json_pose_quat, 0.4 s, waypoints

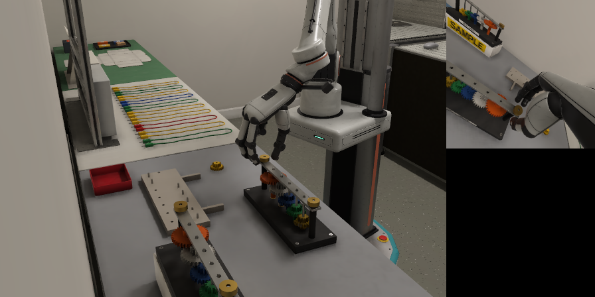R 572 237 924, 4 -2 -100, 95 -30 5, 41, tips 22 35 177, 34 97 178, 9 97 178, -14 57 88, -31 57 79. Base. Camera 1369 1073 1452, -56 -72 -40, -78 63 -3
{"arm": {"position": [0.572, 0.237, 0.924], "rotation": [0.020, 0.806, 0.592, 0.013], "gripper": 0.041, "thumb": [0.022, 0.035, 0.177], "index": [0.034, 0.097, 0.178], "middle": [0.009, 0.097, 0.178], "ring": [-0.014, 0.057, 0.088], "little": [-0.031, 0.057, 0.079]}, "base": [0.000, 0.000, 0.000]}

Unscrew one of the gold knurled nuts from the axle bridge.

{"arm": {"position": [0.585, 0.223, 0.929], "rotation": [0.002, 0.806, 0.592, -0.001], "ring": [-0.014, 0.057, 0.093], "little": [-0.030, 0.056, 0.084]}}
